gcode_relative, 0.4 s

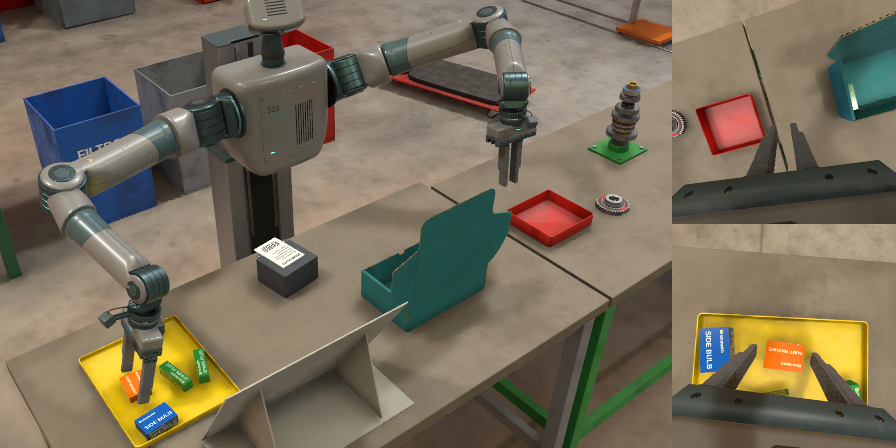R 502 -685 27, -3 -26 -97, -99 10 0, 99. L 611 365 210, 10 -1 -100, -13 -99 -1, 24. Base. Camera 1700 -1024 1266, -66 49 -57, 60 80 -1

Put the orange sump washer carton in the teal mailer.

T1 G91 G1 X-0.7 Y0.1 Z-1.2 A0.0 B0.2 C0.0 S59.3
